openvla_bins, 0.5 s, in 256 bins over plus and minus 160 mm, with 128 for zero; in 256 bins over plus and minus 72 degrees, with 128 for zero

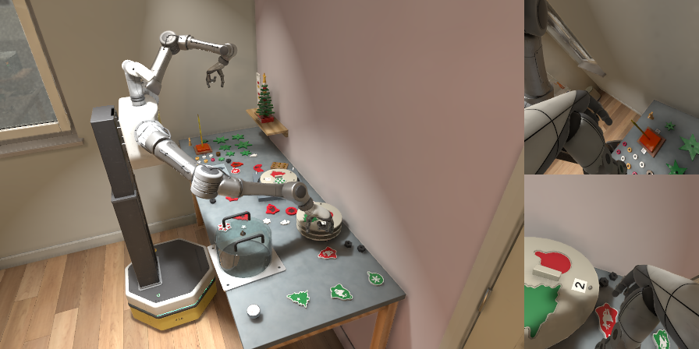R 243 236 1404, 2 85 53, 99 4 -11, 54, tips 11 3 134, 16 99 136, 7 47 80, -11 44 72. L -288 -551 2046, 4 85 52, 100 -4 -1, 43, tips 12 -10 134, 17 -91 136, 7 -47 80, -11 -43 71. Base. Camera 1845, -3 -85 -52

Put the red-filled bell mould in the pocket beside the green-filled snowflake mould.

153 171 119 128 138 134 131 128 128 128 128 128 128 128 128 128 128 128 128 128 128 128 128 128 128 104 128 128 128 128 128 128 128 128 128 128 128 128 128 128 128
